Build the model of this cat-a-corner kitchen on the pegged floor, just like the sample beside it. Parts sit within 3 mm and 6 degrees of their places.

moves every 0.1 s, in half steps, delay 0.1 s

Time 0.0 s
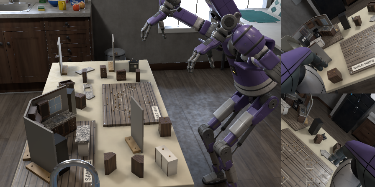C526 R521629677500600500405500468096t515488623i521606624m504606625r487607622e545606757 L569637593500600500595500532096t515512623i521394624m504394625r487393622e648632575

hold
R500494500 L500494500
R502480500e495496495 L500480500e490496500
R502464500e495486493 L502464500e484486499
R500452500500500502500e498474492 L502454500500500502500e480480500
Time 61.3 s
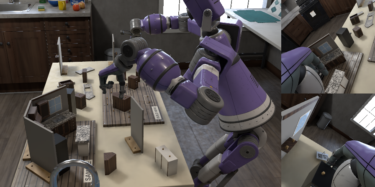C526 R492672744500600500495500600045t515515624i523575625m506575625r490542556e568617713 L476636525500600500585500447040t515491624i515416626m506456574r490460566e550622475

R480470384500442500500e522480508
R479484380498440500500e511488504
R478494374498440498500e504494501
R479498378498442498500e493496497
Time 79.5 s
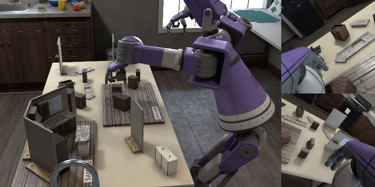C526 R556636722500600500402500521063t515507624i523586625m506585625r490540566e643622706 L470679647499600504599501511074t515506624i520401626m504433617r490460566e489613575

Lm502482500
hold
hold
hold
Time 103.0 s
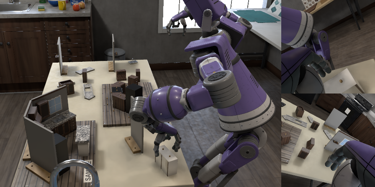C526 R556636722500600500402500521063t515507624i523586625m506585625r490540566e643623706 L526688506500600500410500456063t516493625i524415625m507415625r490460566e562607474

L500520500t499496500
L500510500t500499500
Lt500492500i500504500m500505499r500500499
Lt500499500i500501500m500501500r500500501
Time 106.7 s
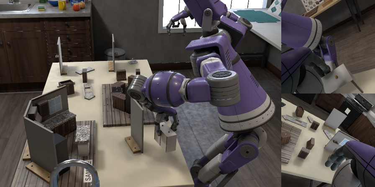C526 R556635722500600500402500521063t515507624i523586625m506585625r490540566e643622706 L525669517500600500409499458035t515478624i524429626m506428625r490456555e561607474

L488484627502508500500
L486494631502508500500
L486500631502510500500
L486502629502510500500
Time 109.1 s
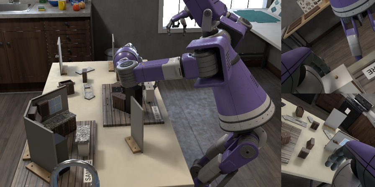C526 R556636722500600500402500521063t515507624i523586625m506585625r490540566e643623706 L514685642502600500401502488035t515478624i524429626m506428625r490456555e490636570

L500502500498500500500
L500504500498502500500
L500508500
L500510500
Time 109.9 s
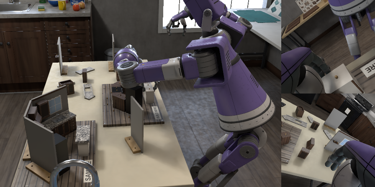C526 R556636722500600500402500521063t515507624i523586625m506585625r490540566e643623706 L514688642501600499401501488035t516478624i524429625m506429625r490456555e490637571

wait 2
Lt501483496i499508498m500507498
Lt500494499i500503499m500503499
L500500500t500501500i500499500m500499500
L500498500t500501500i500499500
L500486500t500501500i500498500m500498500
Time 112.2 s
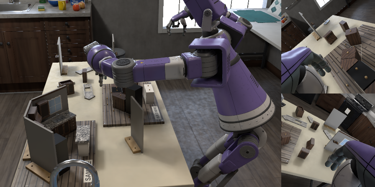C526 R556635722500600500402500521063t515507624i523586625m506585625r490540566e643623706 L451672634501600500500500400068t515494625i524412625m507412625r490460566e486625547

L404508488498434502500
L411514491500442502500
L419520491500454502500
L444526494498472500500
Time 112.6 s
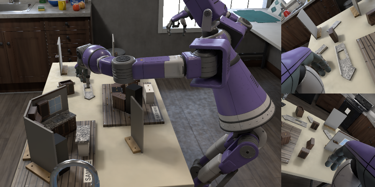C526 R556635722500600500402500521063t515507624i523586625m506585625r490540566e643623706 L431674631500600501545500411068t515494625i524412625m507412625r490460566e486623550

L471526497498488500500
L488516500
hold
hold
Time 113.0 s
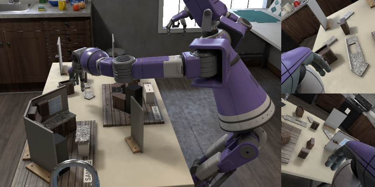C526 R556636722500600500402500521063t515507624i523586625m506585625r490540566e643623706 L425678631501600500553500415068t515494625i524412625m507412625r490460566e486625555

hold
B503498500
B510493500
B521485500
B531478501
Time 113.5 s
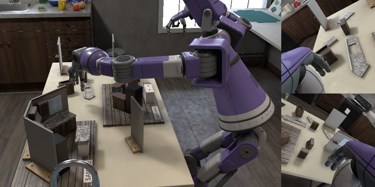C526 R555635723500600500402500521063t515507624i523586625m506585625r490540566e642623708 L424678632500600500553500415068t515494625i524412625m507412625r490460566e485625557

B538473501
B543469501
B545468500
B543469500
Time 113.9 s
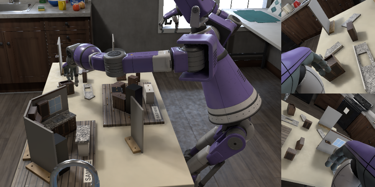C526 R544635739500600500402500521063t515507624i523586625m506585625r490540566e632623724 L413678648500600500553500415068t515494625i524412625m507412625r490460566e474625573

B537473501
B529479501
B520486500
B510493500
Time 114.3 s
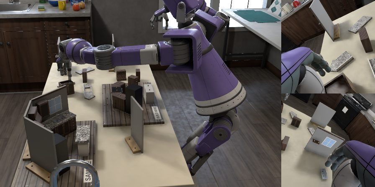C526 R532636758500600500402500521063t515507624i523586625m506585625r490540566e620623742 L402679666501600499553499415068t515494625i524412625m507412625r490460566e463625590

hold
hold
hold
hold
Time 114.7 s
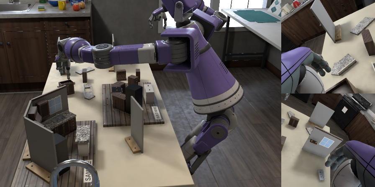C526 R531635759500600500402500521063t515507624i523586625m506585625r490540566e619623744 L400678668500600500553500415068t515494625i524412625m507412625r490460566e462625593

hold
hold
hold
L499510496
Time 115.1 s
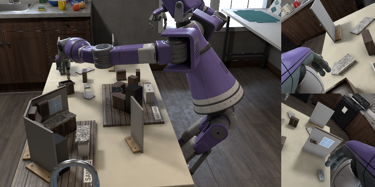C526 R531636759500600500402500521063t515507624i523586625m506585625r490540566e619623744 L400678668500600500553500415068t515494625i524412625m507412625r490460566e462625593

L499520494
L497526496
L500524500
L500516500
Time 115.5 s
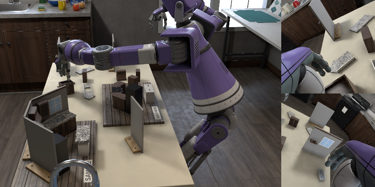C526 R531636759500600500402500521063t515507624i523586625m506585625r490540566e619623744 L400682667500600500553500415068t515494625i524412625m507412625r490460566e462627593

hold
L500500500
hold
L500500500t500498500i500504500m500503500
L500508500t500496500i500506500m500505500
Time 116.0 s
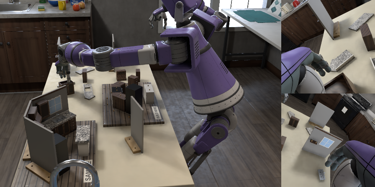C526 R531636759500600500402500521063t515507624i523586625m506585625r490540566e619623744 L400684667500600500553500415068t515494625i524412625m507412625r490460566e462628593

L500516500
L500526502t500496500i500505500m500505500
L500530500500500502500t500496500i500505500m500505500
L502528500t499496500i500505500m500505500
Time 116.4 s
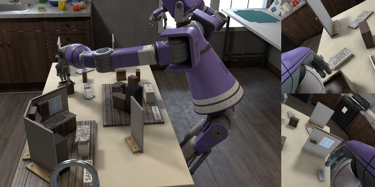C526 R531636759500600500402500521063t515507624i523586625m506585625r490540566e619623744 L400688667500600500553500415057t516490625i524419625m507418625r490460566e462629594

L500520500t499496500i500505500m500505500
L500512500t500496500i500505500m500505500
Lt500496500i499500500m500505500
Lt500496500i500498500m500505500
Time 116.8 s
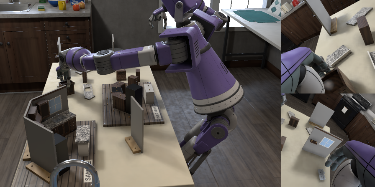C526 R531636759500600500402500521063t515507624i523586625m506585625r490540566e619623744 L400692667500600500553500415046t515486625i524425625m506424625r490460566e463632594

L500500500t500499500i500501500m500501500
Lt501491499i500506500m500504499r500500499
Lt501483497i499510499m500508498r500500497
Lt501478495i499511498m499510496
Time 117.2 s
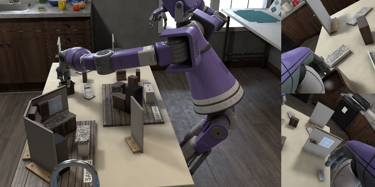C526 R531636759500600500402500521063t515507624i523586625m506585625r490540566e619623744 L400692667500600500553500415044t515484625i524426625m507425626r490460565e463632594

Lm499510497r500500497
Lt501478495i499512497m499512496r500500497
Li499512498m500512497
L500498500r500500497
L500492500r500499497
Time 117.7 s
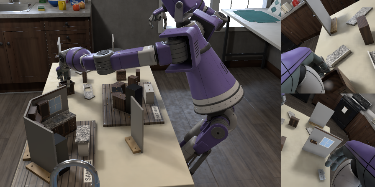C526 R531636759500600500402500521063t515507624i523586625m506585625r490540566e619623744 L400692667500600500553500415042t515483624i524427625m506426625r490460561e463632594

L500484500
L500474500
L500468500r500499498
L500470500
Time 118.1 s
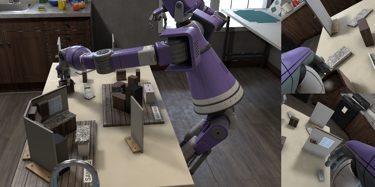C526 R531636759500600500402500521063t515507624i523586625m506585625r490540566e619623744 L400689667499600500553500415042t515483624i524427625m507426625r490459558e463631593

L500478500
hold
hold
hold
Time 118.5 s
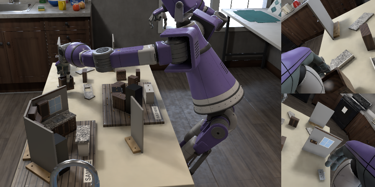C526 R531636759500600500402500521063t515507624i523586625m506585625r490540566e619623744 L400684667499600500553500415042t515483624i524427625m507426625r490458556e462628593

L504482499
L510464500500498498500e497474486
L535448501500496500500e495462464
L564442502500492500500e498458445
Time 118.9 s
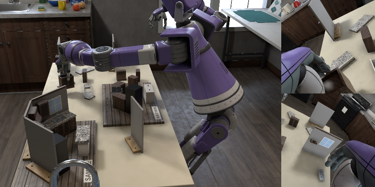C526 R531636759500600500402500521063t515507624i523586625m506585625r490540566e619623744 L401680667500600500554500416042t515483624i524427625m507426625r490458556e462626591

L582448501500490500500e502462445
L596454504502488498500e505464450
L609462506502486498500
L617470504500486498500
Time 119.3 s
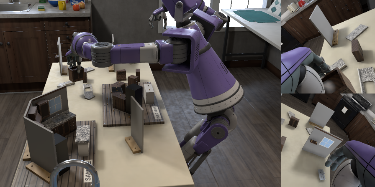C526 R531635759500600500402500521063t515507624i523586625m506585625r490540566e619623744 L418669668499600501560501420042t515483624i524427625m507426625r490458556e462617579

L623472503500486500500
L627472504500486500500e502478491
L627474506500484498500e499474506
L629476506500484498500e496476523
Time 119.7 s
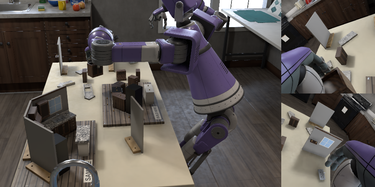C526 R531636759500600500402500521063t515507624i523586625m506585625r490540566e619623744 L445663668499600501568502427042t515483624i524427625m507426625r490458556e463613574

L631484505500486498500e494484542
L627496504500486498500e492490556
L609518506500488498500e494502564
L578538505500492498500e497514560
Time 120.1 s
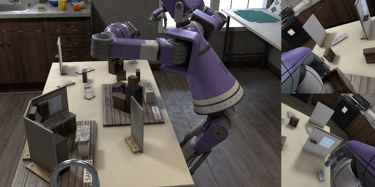C526 R531636759500600500402500521063t515507624i523586625m506585625r490540566e618623744 L473660669499600502576502436042t515483624i524427625m507426625r490458556e462609582

L543544502
L514534499
L504518499
hold
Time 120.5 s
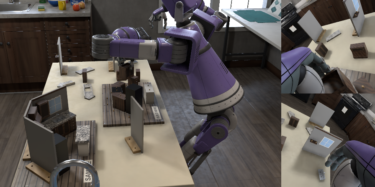C526 R531636760500600500402500521063t515507624i523586625m506585625r490540566e619623744 L483668669500600502579501439042t515483624i524427625m507426625r490458556e461613590

L500500502498500500500
Lt503477496r500499499
hold
hold
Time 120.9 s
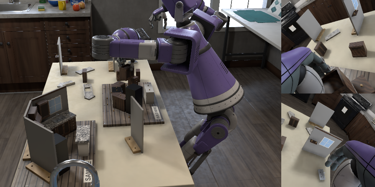C526 R531636760500600500402500521063t515507624i523586625m506585625r490540566e619623744 L484668669500600501579501438042t515483624i524427625m507426625r490458556e461613590

hold
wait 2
L500500498
hold
L500504500
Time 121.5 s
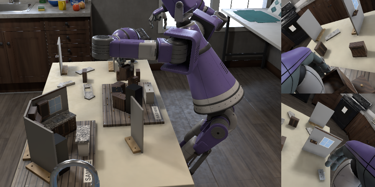C526 R531636759500600500402500521063t515507624i523586625m506585625r490540566e619623744 L484668669500600501579501438042t516483625i524427626m507427625r490457555e461613590

L500508500t501477495
L500510500
L500510500
L500510500
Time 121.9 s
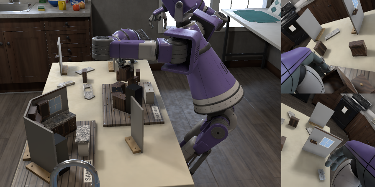C526 R531636759500600500402500521063t515507624i523586625m506585625r490540566e619623744 L483670669500600501579501438042t516483625i524427626m507427625r490457555e461614590

L500510500
L500510500
L502510500
L502510500
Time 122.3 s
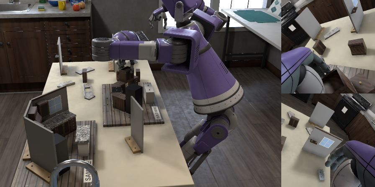C526 R531636759500600500402500521063t515507624i523586625m506585625r490540566e619623744 L483672669500600501579501438042t516483625i524427626m507427625r490457555e461616590

L500510500
L500510500
L500510500
L500510500
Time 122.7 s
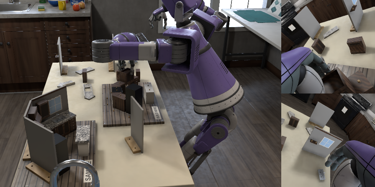C526 R531636759500600500402500521063t515507624i523586625m506585625r490540566e619623744 L484675669500600501579501438042t516483625i524427626m507427625r490457555e461618590

L500510500
L500510500
L500510500
L500510500
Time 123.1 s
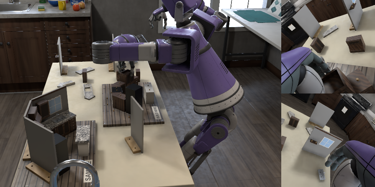C526 R531636759500600500402500521063t515507624i523586625m506585625r490540566e619623744 L484677669500600501579501438042t516483625i524427626m507427625r490457555e461619590

L500510500e500502502
L500510500e500500502
L500510500t500477495e500504502
L500510500e500506502
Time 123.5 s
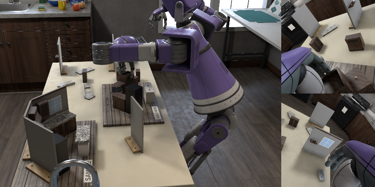C526 R531635759500600500402500521063t515507624i523586625m506585625r490540566e619623744 L484679669500600501579501438042t516483625i524427626m507427625r490457555e461620591

L500510500
L500510500
L500510500
L500510500
